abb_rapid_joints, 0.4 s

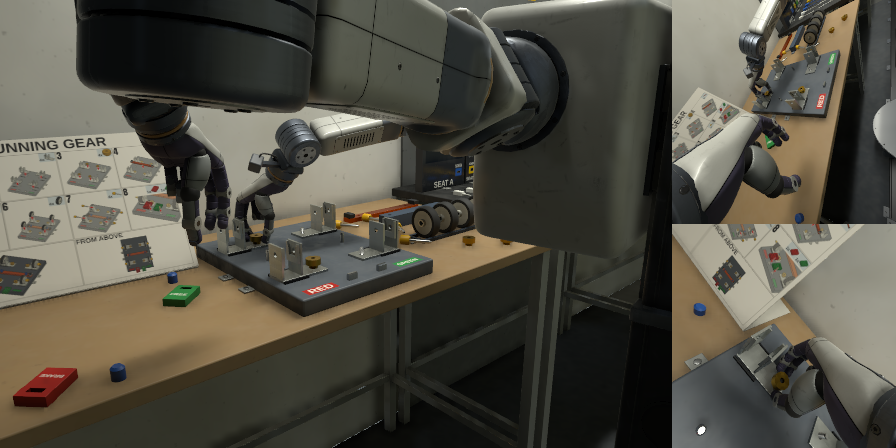R joints 83 10 -96 78 50 -65 69, 642 53 871, 1 0 -100, 99 17 1, 28, tips 15 25 124, 24 68 125, 6 67 125, -10 40 66, -21 39 59. L joints 58 105 -55 127 120 -56 -36, 363 347 1000, 0 0 -100, -58 81 0, 54, tips 15 -12 124, 24 -82 126, 6 -81 126, -10 -41 66, -21 -39 59. Torso joints 655. Base. Camera -186 694 1164, 66 -71 -25, -73 -68 -2
T_ROB_R: MoveAbsJ [83.4,10.3,-96.3,78.2,49.8,-64.6,69.5], vmax, fine, tool0;
T_ROB_R: g_MoveTo 27.8;
T_ROB_R: Set_thumb [14.8,24.8,123.7];
T_ROB_R: Set_index [24.2,68.0,124.9];
T_ROB_R: Set_middle [6.3,67.1,125.2];
T_ROB_R: Set_ring [-9.6,40.1,65.9];
T_ROB_R: Set_little [-21.3,38.8,59.2];
T_ROB_L: MoveAbsJ [57.6,105.0,-55.0,127.4,119.5,-56.3,-36.4], vmax, fine, tool0;
T_ROB_L: g_MoveTo 54.4;
T_ROB_L: Set_thumb [14.8,-12.1,124.4];
T_ROB_L: Set_index [23.8,-81.8,125.5];
T_ROB_L: Set_middle [6.3,-81.1,125.7];
T_ROB_L: Set_ring [-9.7,-40.5,65.7];
T_ROB_L: Set_little [-21.5,-39.4,59.1];
Set_torso [655.3];
Set_base [0.0,0.0,0.0];

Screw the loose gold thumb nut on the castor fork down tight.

T_ROB_R: MoveAbsJ [83.4,10.2,-96.3,78.2,49.7,-64.6,69.5], vmax, fine, tool0;
T_ROB_R: g_MoveTo 18.7;
T_ROB_R: Set_thumb [14.8,25.6,123.7];
T_ROB_R: Set_index [23.2,58.7,125.8];
T_ROB_R: Set_middle [6.3,63.0,125.4];
T_ROB_R: Set_ring [-9.7,40.2,65.7];
T_ROB_R: Set_little [-21.1,38.7,59.1];
T_ROB_L: g_MoveTo 54.5;
T_ROB_L: Set_thumb [14.8,-11.6,124.5];
T_ROB_L: Set_index [23.7,-82.2,125.7];
T_ROB_L: Set_middle [6.3,-81.0,125.7];
T_ROB_L: Set_ring [-9.7,-40.6,65.0];
T_ROB_L: Set_little [-21.4,-39.5,59.2];
